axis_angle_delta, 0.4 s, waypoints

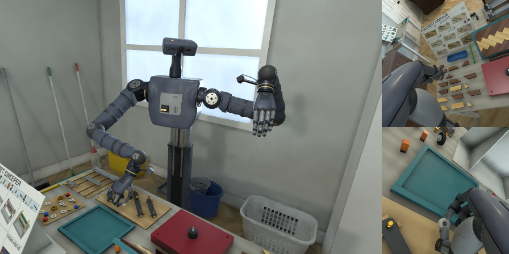R 492 -77 50, 0 0 -100, 92 -39 0, 7, tips 17 32 106, 18 62 108, 6 45 64, -10 41 58, -22 41 52. L 408 454 471, 0 0 -100, -100 0 0, 96, tips 15 12 123, 21 -106 124, 4 -106 125, -13 -107 122, -28 -104 102. Base. Camera 1260 415 718, -92 -24 -30, -27 96 6

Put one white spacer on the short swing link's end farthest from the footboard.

right position: -1.7 9.9 0.0; rotation: 0.23 -0.93 0.27 0.5; gripper: 0.0; thumb: 0.0 0.2 -0.1; index: 0.1 -0.3 -0.2; middle: 0.0 0.0 0.0; ring: 0.0 0.0 0.0; little: 0.0 0.0 0.0
left position: 0.0 -0.1 -0.1
base: 0.0 0.0 0.0
